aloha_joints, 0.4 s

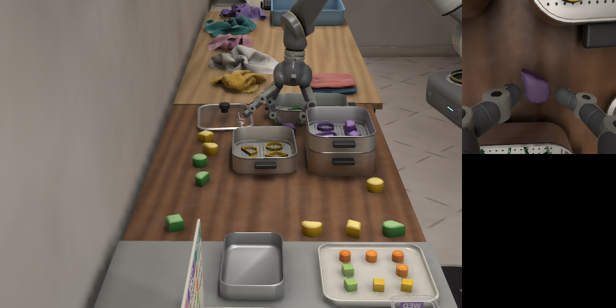R joints 15 37 -27 112 26 45 -63, 490 -279 46, 10 8 -99, 96 -28 7, 40, tips 0 -33 176, 30 124 157, 0 30 178, -30 125 157. Torso joints 716. Base. Camera 972 1703 788, -14 -91 -39, -99 16 -2
[0.254, 0.640, -0.471, 1.952, 0.452, 0.793, -1.098, 0.26, 0.000, -0.033, 0.176, 0.030, 0.124, 0.157, 0.000, 0.030, 0.178, -0.030, 0.125, 0.157, 0.716, 0.000, 0.000, 0.000]

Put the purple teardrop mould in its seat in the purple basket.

[0.272, 0.666, -0.450, 1.953, 0.483, 0.760, -1.112, 0.18, 0.000, -0.025, 0.176, 0.030, 0.125, 0.157, 0.000, 0.025, 0.178, -0.030, 0.125, 0.156, 0.716, 0.000, 0.000, 0.000]
